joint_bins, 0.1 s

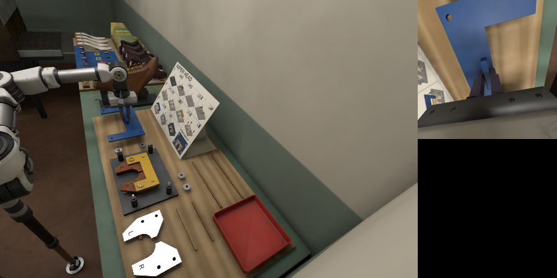R joints -103 100 82 104 79 95 82, 553 376 76, 0 0 -100, -99 -11 0, 14. Torso joints 572. Base. Camera 533 -443 649, 39 65 -65, 91 -40 15

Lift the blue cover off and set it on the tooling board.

128 126 131 129 131 126 128 0 128 128 128 128
